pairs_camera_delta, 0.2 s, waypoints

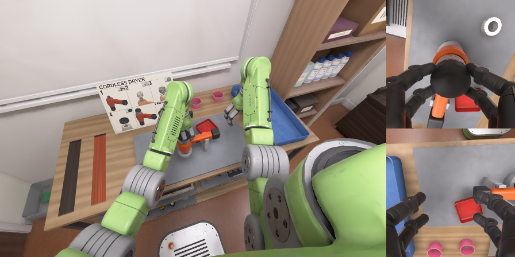R 207 -45 727, 0 59 80, -95 24 -18, 69, tips 18 -43 147, 18 42 147, -18 42 147, -18 -43 147. L -45 29 739, 0 59 81, -51 -69 51, 40, tips 20 28 146, 18 -28 146, -18 -27 146, -18 27 146. Base. Head -17 53. Camera 815, 0 -59 -81

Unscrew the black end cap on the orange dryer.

R: position x=+0 y=+0 z=+0 grip=+1 thumb thumb_x=+0 thumb_y=+0 thumb_z=+0 index index_x=+0 index_y=+1 index_z=-1 middle middle_x=+0 middle_y=+1 middle_z=-1 ring ring_x=+0 ring_y=-1 ring_z=-1 | L: position x=+0 y=+0 z=-1 rotation rx=-0.1 ry=-15.8 rz=-21.3 grip=-15 thumb thumb_x=-1 thumb_y=-27 thumb_z=-10 index index_x=+0 index_y=+37 index_z=-17 middle middle_x=+0 middle_y=+37 middle_z=-17 ring ring_x=+0 ring_y=-37 ring_z=-17 | base forward=+0 left=+0 turn_left=+0.0
